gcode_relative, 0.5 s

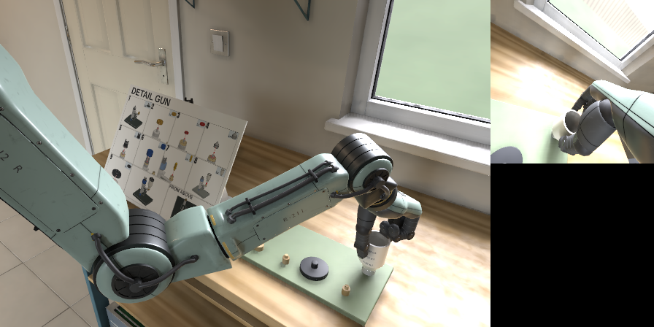R 657 -251 90, 3 0 -100, 98 -20 3, 37, tips 19 18 149, 19 95 150, 8 53 90, -13 48 79. Camera 85 -442 565, 62 61 -49, 71 -71 2

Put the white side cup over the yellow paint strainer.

G91 G1 X0.0 Y0.0 Z0.0 A0.0 B0.0 C0.0 S15.8
M100 (thumb) -0.1 3.4 0.0
M100 (index) 0.0 -6.9 0.0
